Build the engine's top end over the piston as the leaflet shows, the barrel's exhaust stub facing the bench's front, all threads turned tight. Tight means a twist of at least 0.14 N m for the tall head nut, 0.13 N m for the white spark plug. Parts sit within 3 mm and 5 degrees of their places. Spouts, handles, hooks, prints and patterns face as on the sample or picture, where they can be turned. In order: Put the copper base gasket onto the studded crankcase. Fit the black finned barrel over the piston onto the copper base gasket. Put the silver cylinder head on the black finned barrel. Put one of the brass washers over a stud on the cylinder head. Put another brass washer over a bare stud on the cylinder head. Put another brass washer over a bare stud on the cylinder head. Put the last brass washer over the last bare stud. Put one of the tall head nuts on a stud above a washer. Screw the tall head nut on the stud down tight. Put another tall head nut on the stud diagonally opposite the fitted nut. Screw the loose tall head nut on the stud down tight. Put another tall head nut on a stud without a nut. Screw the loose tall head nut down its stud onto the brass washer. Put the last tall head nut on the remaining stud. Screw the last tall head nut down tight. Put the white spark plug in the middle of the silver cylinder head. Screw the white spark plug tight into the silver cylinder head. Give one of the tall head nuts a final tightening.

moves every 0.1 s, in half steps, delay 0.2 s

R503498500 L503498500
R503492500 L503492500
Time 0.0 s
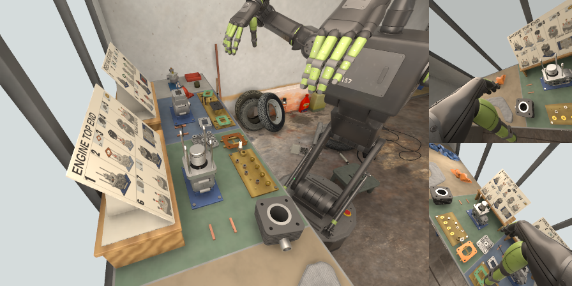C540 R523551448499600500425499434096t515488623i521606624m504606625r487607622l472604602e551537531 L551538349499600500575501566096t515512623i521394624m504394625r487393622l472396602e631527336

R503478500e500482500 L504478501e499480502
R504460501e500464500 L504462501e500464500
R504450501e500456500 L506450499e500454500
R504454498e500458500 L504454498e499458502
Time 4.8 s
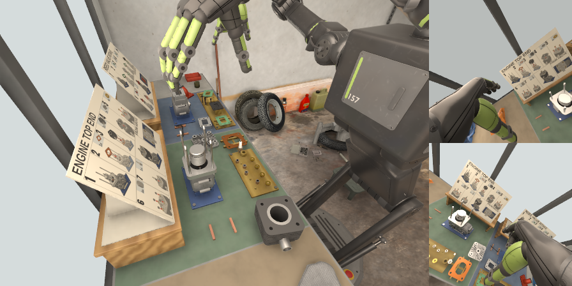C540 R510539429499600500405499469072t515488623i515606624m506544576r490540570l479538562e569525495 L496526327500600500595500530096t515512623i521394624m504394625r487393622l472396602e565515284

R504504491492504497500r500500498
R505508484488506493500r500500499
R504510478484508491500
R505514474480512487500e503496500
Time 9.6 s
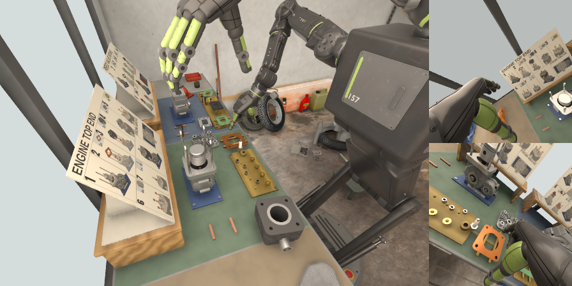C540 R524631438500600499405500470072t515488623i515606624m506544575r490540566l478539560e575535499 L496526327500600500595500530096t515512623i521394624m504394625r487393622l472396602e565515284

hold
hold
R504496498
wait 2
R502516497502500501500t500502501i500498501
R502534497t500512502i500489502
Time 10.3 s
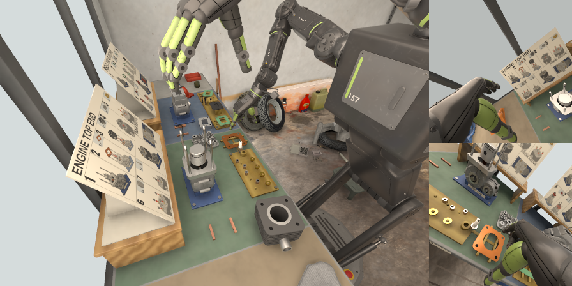C540 R524631438500600500405500470072t515488623i515606624m506544575r490540566l478539560e575535499 L496526327500600500595500530096t515512623i521394624m504394625r487393622l472396602e565515284

R502538497t500512501i500488501
R503530500t500512501i500490500
R503516500i500495498
Ri500491488
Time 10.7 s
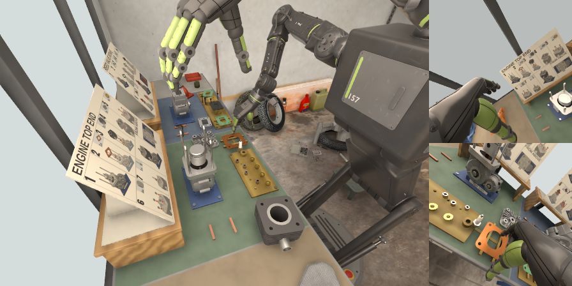C540 R524638438500600500405500470055t515498625i515593627m506544575r490540566l478539560e573540499 L496526327500600500595500530096t515512623i521394624m504394625r487393622l472396602e565515284

Rt500501497i501488482
Rt500505493i501490485
R501498498t500509486i501491493
Rt500510484i500497498
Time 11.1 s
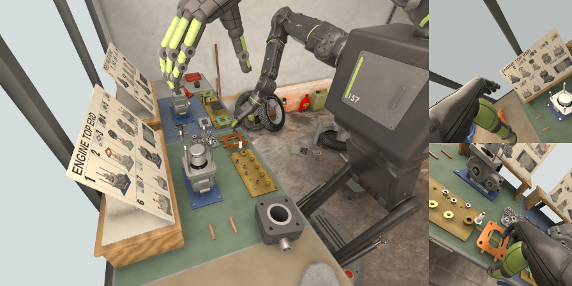C540 R524639438500600500405500470040t516506623i516578609m506544575r490540566l478539560e572542499 L496526327499600500595500530096t515512623i521394624m504394625r487393622l472396602e565515284

Rt501511488i501495499
Rt501510494i500496500
Rt500504501i501493499m500500499r500500499l501500499
Rt500498500i500499500m500500499r499500500
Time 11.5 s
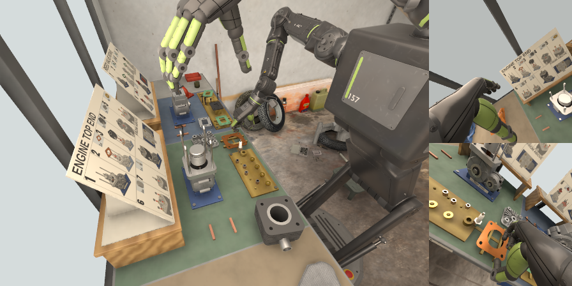C540 R524639438500600500405500470023t516520607i517571607m506544575r490540566l478539560e572542499 L496526327500600500595500530096t515512623i521394624m504394625r487393622l472396602e565515284

Rt500502499m501500500r499500500
R503504500m500500501r500500501
R502520497
R501536496t501506498i501492498m500500498r500500498l500500499
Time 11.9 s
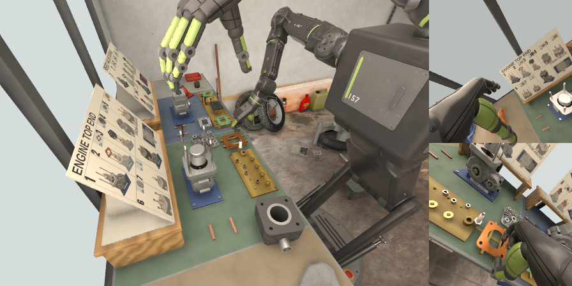C540 R524639438500600500405500470020t516521607i517570607m507544574r490540566l479539559e572542499 L496526327500600500595500530096t515512623i521394624m504394625r487393622l472396602e565515284

R500538497500498500500t500499500i500500501m500500499r500500499
R501532498t500499501m500500501l500500501
R503526500i499504501m500500501r500500501
R504522498
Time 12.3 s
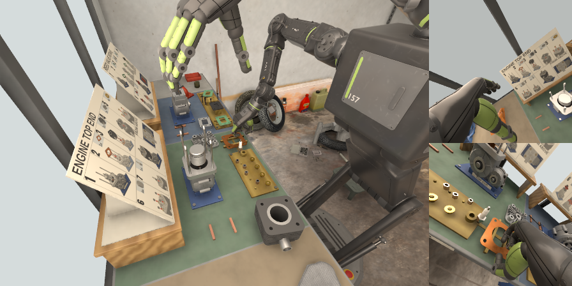C540 R524647438500600500405500469016t517525606i517567607m506544573r490540565l479539559e569547498 L496526327500600500595500530096t515512623i521394624m504394625r487393622l472396602e565515284

hold
hold
hold
hold
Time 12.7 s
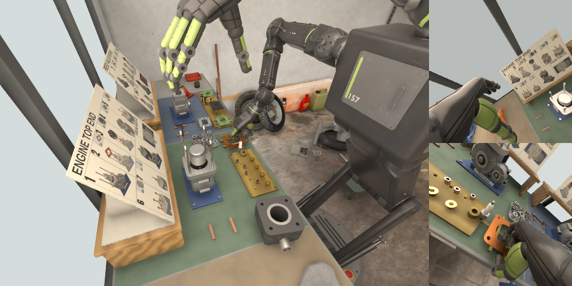C540 R524651437500600500405500469018t516524607i517570608m506544574r490540566l479539560e568551498 L496526327499600500595500530096t515512623i521394624m504394625r487393622l472396602e565515284

Rt500503500i500498500
Rt501505500i501495500
hold
Ri501495500
Rt500502500i500495500
Ri500495500
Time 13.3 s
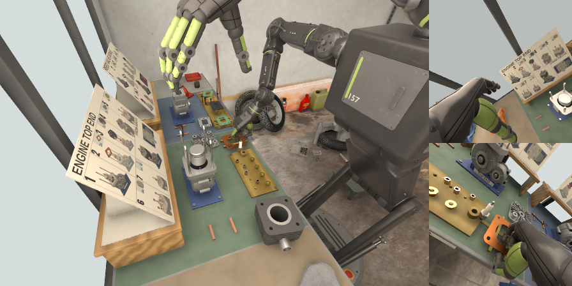C540 R524651437500600500405500469012t517528607i518566608m506544574r490540566l479539560e568551498 L496526327500600500595500530096t515512623i521394624m504394625r487393622l472396602e565515284

Rt500502500i500495500
Rt500503500i500495500
Rt500504500i500495500
Rt501502498i501497498l500500499
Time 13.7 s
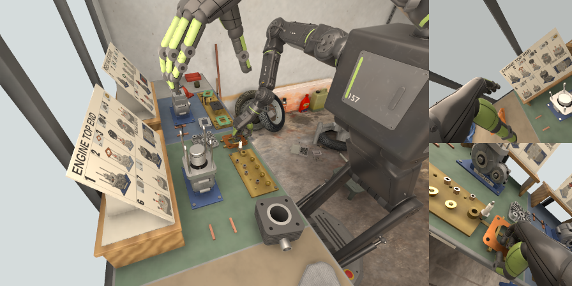C540 R524651437500600500405500469007t517530607i518560608m506544574r490540566l479539560e568551498 L496526327500600500595500530096t515512623i521394624m504394625r487393622l472396602e565515284

Rt501506496i501494496m500500497r500500497l500500497
Rt501510494i502491494l501500497
Rm500500497r500500497
Rm500500497r500500497l501501497
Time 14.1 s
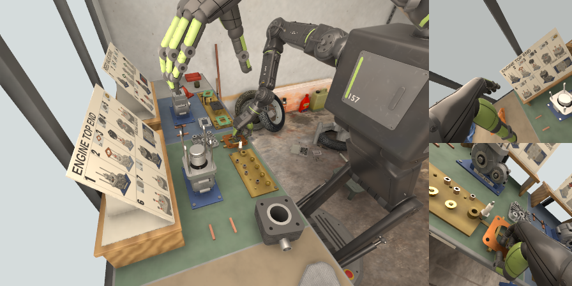C540 R524651438500600500405500469006t518531607i518560609m506544572r490540564l478539558e568551498 L496526327500600500595500530096t515512623i521394624m504394625r487393622l472396602e565515284

Rt500508495m500500497
Rm500500497r500500497l500500498
Rm500500497r500500497l500500498
hold
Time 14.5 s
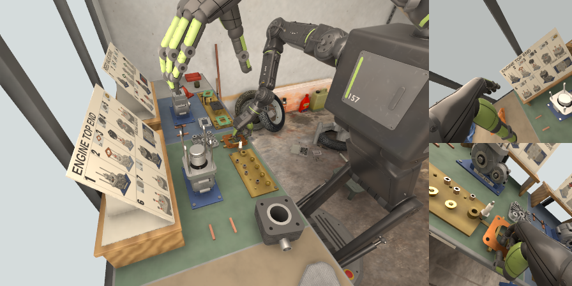C540 R524651438500600500405500469006t518531607i518560609m506544569r490540561l479540555e568551498 L496526327500600500595500530096t515512623i521394624m504394625r487393622l472396602e565515284

R503490500m500500497r500501497l500501498
R501476498
R498454499
R497436498m500501498r500501499l500501499
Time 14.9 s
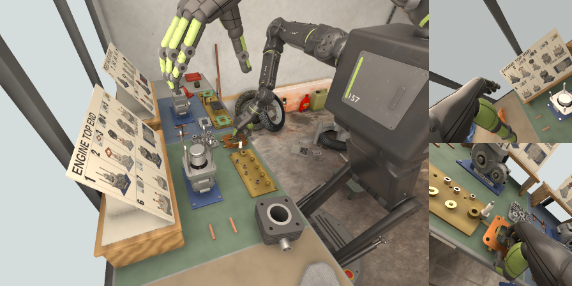C540 R524650438500600500405500469006t518531607i518560609m506544566r490540558l479540553e568550498 L496526327500600500595500530096t515512623i521394624m504394625r487393622l472396602e565515284

R477424490
R449422481
R430424477r499502499
R424426475
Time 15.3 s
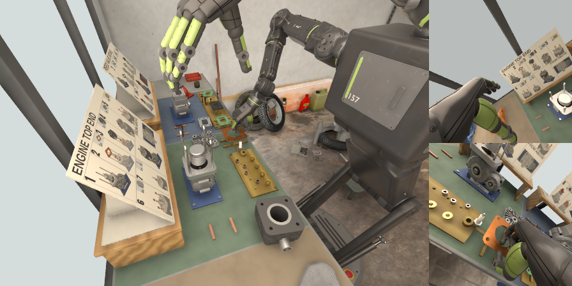C540 R521638437500600500405500469006t518531607i518560609m506545563r490541557l478542551e571542499 L496526327499600500595500530096t515512623i521394624m504394625r487393622l472396602e565515284

R427426470
R431422465
R442416461
R452412454
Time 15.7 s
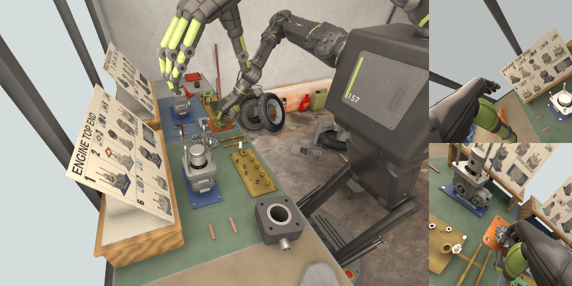C540 R505622432500600500405500469006t518531607i518560609m506545563r490543556l478542551e569545498 L496526327500600500595500530096t515512623i521394624m504394625r487393622l472396602e565515284

R463410450502500501500
R471410446
R478408443e428540453
R480408440e421528443
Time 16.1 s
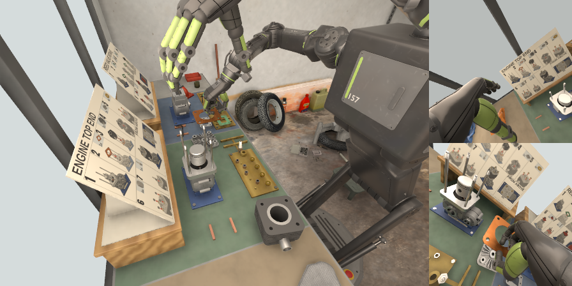C540 R494603422500600500405500469006t518531607i518560609m506545563r490543556l478542551e559555494 L496526327499600500595500530096t515512623i521394624m504394625r487393622l472396602e565515283

R483416432
R486428422
R491450408502500501500
R497472400
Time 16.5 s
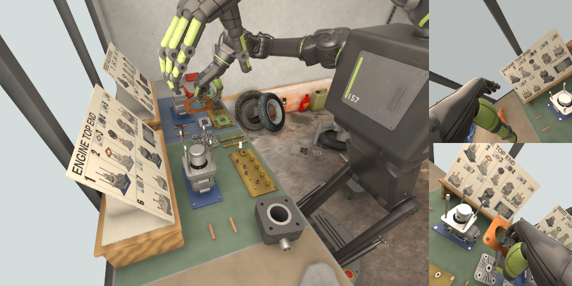C540 R489584409500600500405500469006t518531607i518560609m506545563r490543556l478542551e542562482 L496526327499600500595501530096t515512623i521394624m504394625r487393622l472396602e565514284

R503490407
R506500419
R506506439
R504508461 L504498501
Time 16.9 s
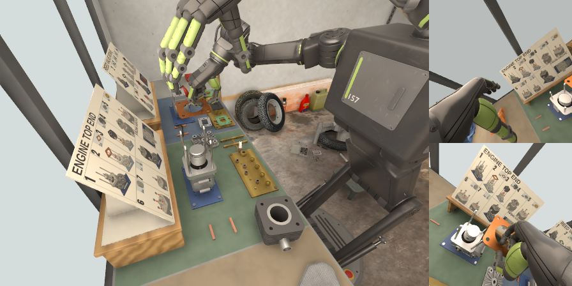C540 R487577389500600501405500469006t518531607i518560609m506545563r490543556l478542551e527564462 L496526327500600500595500530096t515512623i521394624m504394625r487393622l472396602e565514284

R503506480
R502502491
hold
R503498500
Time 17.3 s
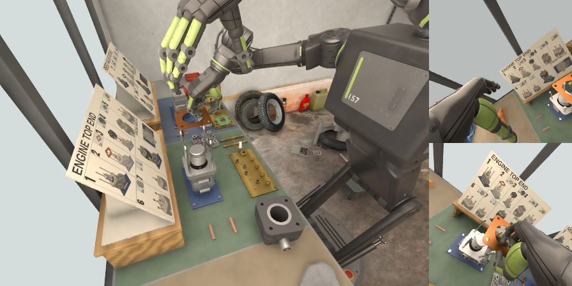C540 R488579379500600501405500469006t518531607i518560609m506545563r490543556l478542551e523566454 L496526327499600500595501530096t515512623i521394624m504394625r487393622l472396602e565514284

hold
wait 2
R505512486
R506526475500498500500
R507532470498498499500
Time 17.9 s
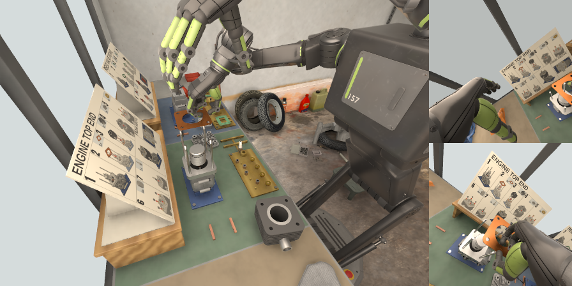C540 R487579379500600500405500469006t518531607i518560609m506545563r490543556l478542551e523566454 L496526327500600500595500530096t515512623i521394624m504394625r487393622l472396602e565514284

R506528475497498500500
R508526483
R505522494e502504501
R504512498e500500503
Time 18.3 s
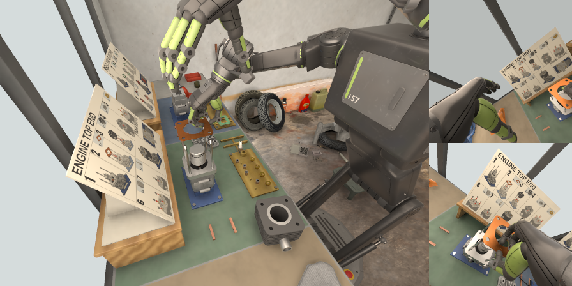C540 R488586374500600499405500468006t518531607i518560609m506545563r490543556l478542551e523569451 L496526327500600500595500530096t515512623i521394624m504394625r487393622l472396602e565514284

hold
hold
hold
hold
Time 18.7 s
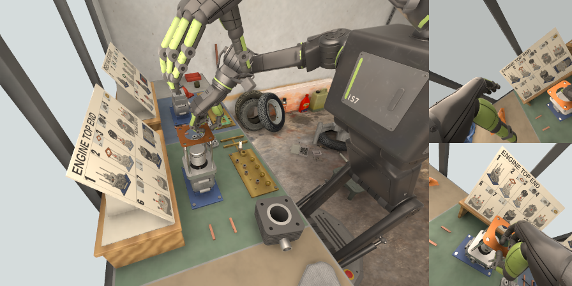C540 R489589373500600499405500468006t518531607i518560609m506545563r490543556l478542551e523570451 L496526327500600500595500530096t515512623i521394624m504394625r487393622l472396602e565515284

R503500500
R503502500
R503502500
R503502500
R503504500
R503504500
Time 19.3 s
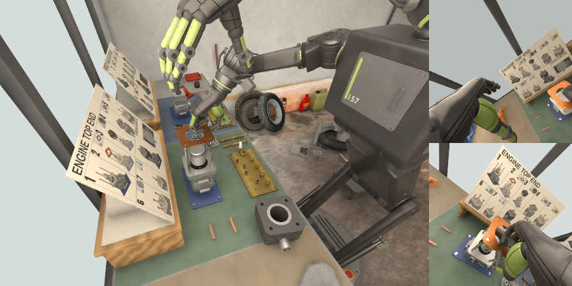C540 R489590373500600499405500468006t518531607i518560609m506545563r490543556l478542551e523571451 L496526327500600500595500530096t515512623i521394624m504394625r487393622l472396602e565515284

R501506498
R501506498
hold
hold
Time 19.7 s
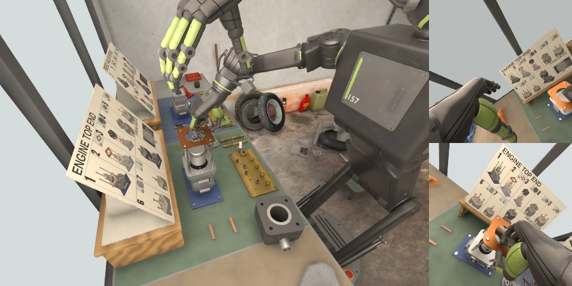C540 R488592373500600499405500468006t518531607i518560609m506545563r490543556l478542551e523572452 L496526327500600500595500530096t515512623i521394624m504394625r487393622l472396602e565515284

hold
R504506498
R504516498
R503520500
R503516500
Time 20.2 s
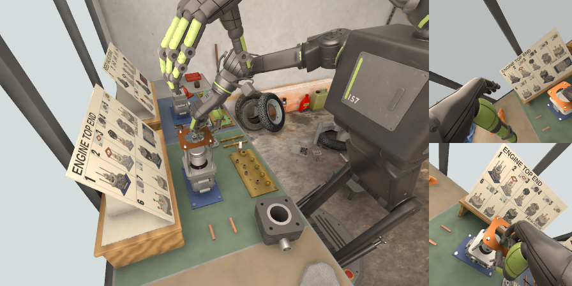C540 R488593373500600499405500468006t518531607i518560609m506545563r490543556l478542551e524572452 L496526327500600500595500530096t515512623i521394624m504394625r487393622l472396602e565515284

R503508500
hold
hold
hold
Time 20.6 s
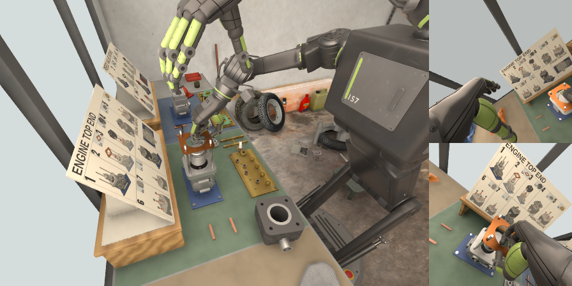C540 R488596373500600499405500468006t518531607i518560609m506545563r490543556l478542551e525574453 L496526327500600500595500530096t515512623i521394624m504394625r487393622l472396602e565515284

R503500500t499508496i502489493
R503506500
R503510500
R503510500
R503508500
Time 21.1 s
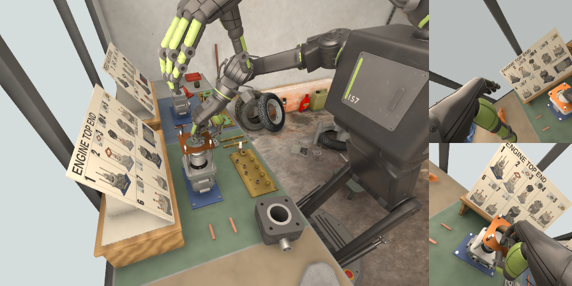C540 R488597373500600499405500468006t517531608i518560608m506545563r490543556l478542551e525574453 L496526327500600500595500530096t515512623i521394624m504394625r487393622l472396602e565515284

R503496500
hold
hold
hold
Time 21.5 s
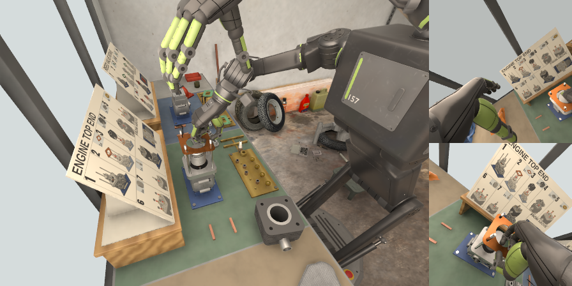C540 R488599373500600500405500468006t517531608i518560608m506545563r489543556l478542551e525575453 L496526327500600500595500530096t515512623i521394624m504394625r487393622l472396602e565515284

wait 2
Rt500508495i502491495
R504498501t500504498i501496498
Rt500499500i500501500
Rt500497500i500502500
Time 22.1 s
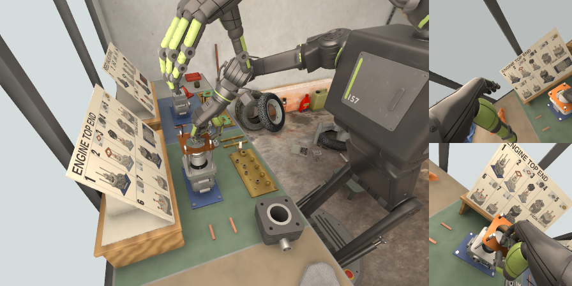C540 R488598373500600499405500468006t517531608i518560608m506545563r489543556l478542551e525575453 L496526327500600500595500530096t515512623i521394624m504394625r487393622l472396602e565515284

Rt500494501i499505500
R503498500t499493500i498510500m500499504r500499502l500499501
Rt500496499i499508500m500498507r500498506l500500503
Rt500498499m500498507r500499504l500499504
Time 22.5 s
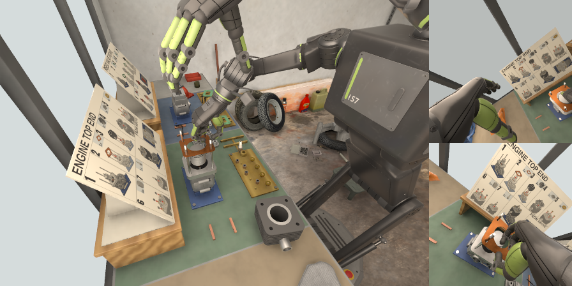C540 R489598373500600499405500468011t518528608i518562608m506545563r489543556l478542551e525575453 L496526327499600500595500530096t515512623i521394624m504394625r487393622l472396602e565515284

Rt500500499m500500506r501497505l501497504
Rm500501505r501497506l501498505
Rr500498506
R502498501r500500505
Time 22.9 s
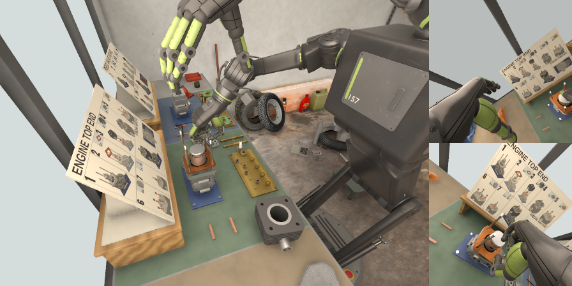C540 R489598373500600500405500468018t517524607i517570608m506543572r490540561l478539556e525575453 L496526327499600500595500530096t515512623i521394624m504394625r487393622l472396602e565515284

Rr500502505l500500501
Rr500502504
R502496501r499502503
R502478501
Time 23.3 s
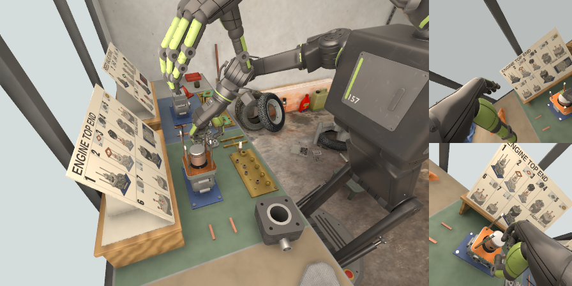C540 R489598373500600500405500468018t517524607i517570608m506544574r491539567l478539559e525575453 L496526327499600500595500530096t515512623i521394624m504394625r487393622l472396602e565515284

R500452500
R501428498
R504416498r500500498
R504422498
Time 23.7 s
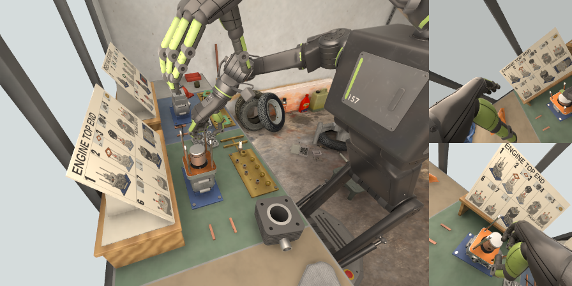C540 R488592373500600499405500468018t517524607i517570608m506544574r490541570l478539559e523571451 L496526327500600500595500530096t515512623i521394624m504394625r487393622l472396602e565515284

R504440498r500500498
R504466498r500500498
R503486500
Rr500499499
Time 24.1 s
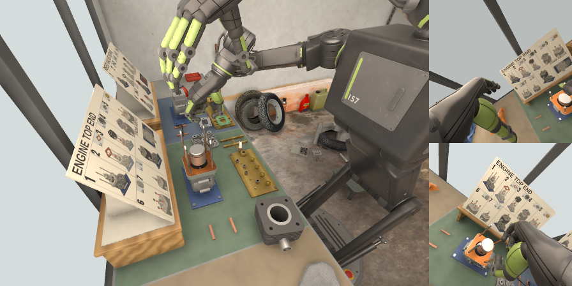C540 R489578373500600499405500468018t517524607i517570608m506544574r490541568l478539559e521566448 L496526327500600500595500530096t515512623i521394624m504394625r487393622l472396602e565515284

hold
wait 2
Rt500498502i499504502m500500502
Rt500486512i499518506m499504513r500500504l501500502
Rt500467514i501537506m497532537r498515534l500502521
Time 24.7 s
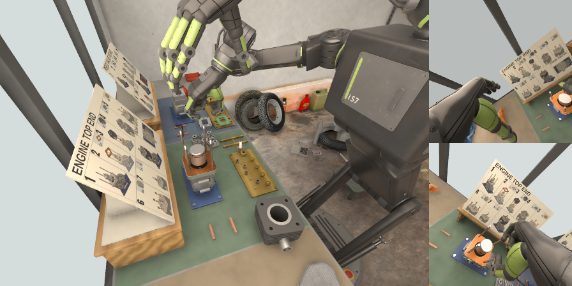C540 R489577373500600499405500468018t517524607i517570608m506544574r490540567l478539559e520565448 L496526327500600500595500530096t515512623i521394624m504394625r487393622l472396602e565515284

Rt498451502i503547498m497564536r495554548l496528544
Rt496457489i505539492m499576517r496579532l491570533
Rt498474486i504522492m500551498r499573502l489580502
Rm501523494r502539489l495552483
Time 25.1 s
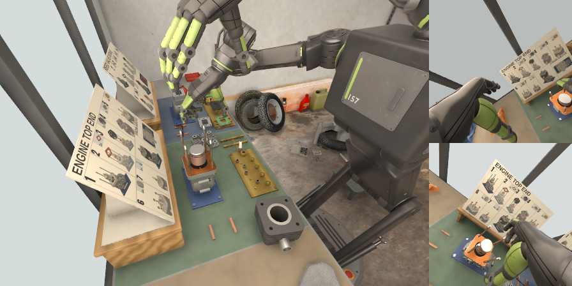C540 R489577373500600499405500468096t515474616i519622611m503604616r485589616l474569605e520565448 L496526327500600500595500530096t515512623i521394624m504394625r487393622l472396602e565515284

Rt501497496m500510496r502516492l501518487
R503496500t501501501i500498502m500502501r501501501l502503497
R498498516t500509508i500489510m500493507r500491508l502496504
R494498541t500506506i500499500m500499500r500495505l501499501
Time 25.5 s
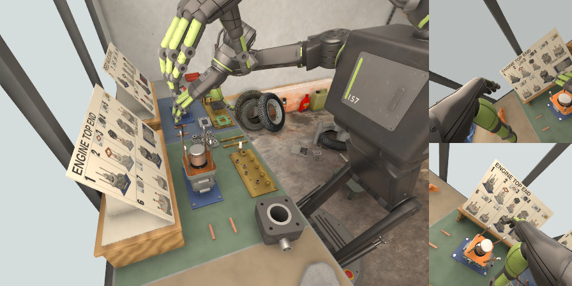C540 R489577373500600499405500468096t515464607i521630607m504628609r487629605l470621588e520565448 L496526327500600500595500530096t515512623i521394624m504394625r487393622l472396602e565515284

R492500567t499500500i500498501m500498501r500498502l501498501
R488500589500498500500t500501501i500495504m500495504r500497502l501498502
R484500601t500502501i500496504m500496504r500496503e548490589
R485500604500498500500t500504502i500494504m500495504
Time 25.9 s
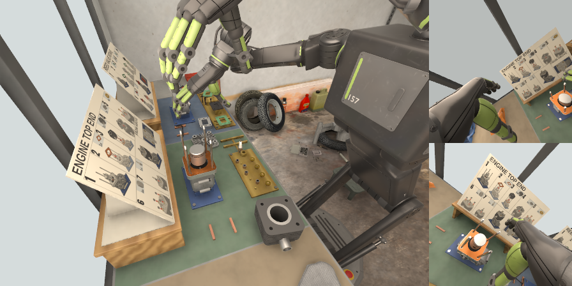C540 R487577384500600499405500468096t515469612i521625611m504625613r487623611l472618591e523565456 L496526327500600500595500530096t515512623i521394624m504394625r487393622l472396602e565515284

R485508599500498500500t500503502l500499501
R486522595500498500500i500498501
R491542586500498500500
R493562575500498500500
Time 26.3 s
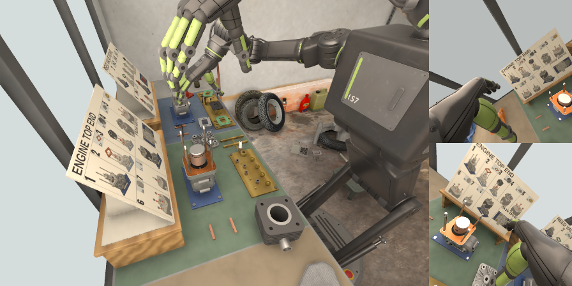C540 R483579406500600499406500466096t515473615i521618616m504619618r487619614l472616593e535563475 L496526327499600500595501530096t515512623i521394624m504394625r487393622l472396602e565515284

R497578560502498501500t500503501i500497502m500498500
R501588548500498500500t500501500i500501500m500501500
R503594540500498500500i500501500m500501500
R502594537500498500500t500499500
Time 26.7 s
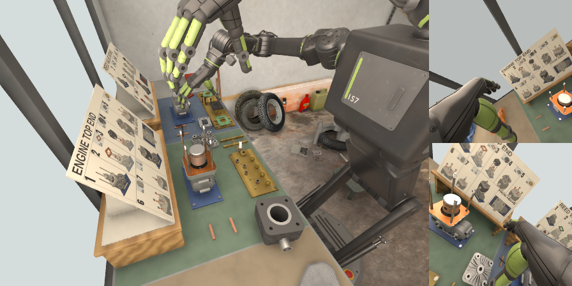C540 R481594422500600500407500464096t515476616i521617617m504618618r487619614l472616593e550561488 L496526327499600500595501530096t515512623i521394624m504394625r487393622l472396602e565515284

R504596535
R504596535502498501500
R505590526
R504582518
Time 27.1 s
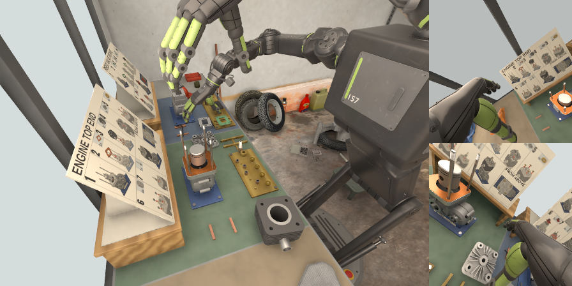C540 R481615430500600500407500463096t515475616i521619617m504619618r487619614l472616593e558560493 L496526327500600500595500530096t515512623i521394624m504394625r487393622l472396602e565515284

R504568508
R502548501
R504526498
hold
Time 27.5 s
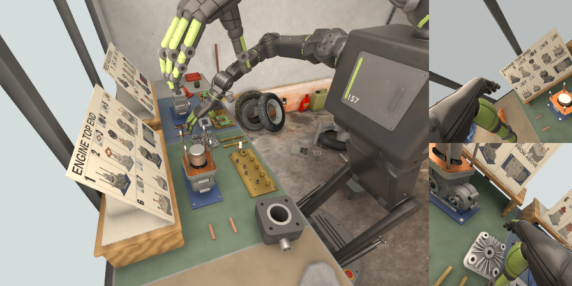C540 R481632434500600500407500462096t515475616i521619617m504619618r487619614l472616593e559563493 L496526327500600500595500530096t515512623i521394624m504394625r487393622l472396602e565515284

R503498500
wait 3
Lt500502500i500497499m500499500
Lt500509496i500490495m500494497r500497499l500499499
Lt500516491i500483489m500487492r500492495l499494496
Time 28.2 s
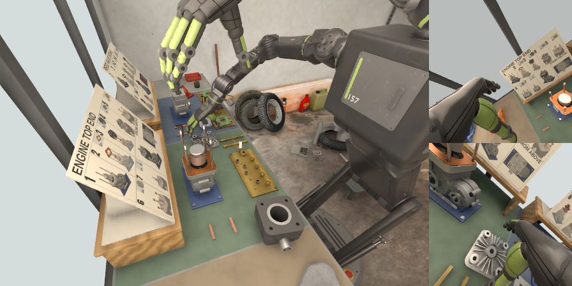C540 R481635434500600500407500462096t515475616i521619617m504619618r487619614l472616593e558564492 L496526327499600500595500530096t515512623i521394624m504394625r487393622l472396602e565515284

Lt503519487i500480485m500480486r500482488l498487490
Lt500515488m500486489r500481486l498484486
Lt500509492i500492492m500491492l498486486
Lt497504496m500495495r500493494l499491490
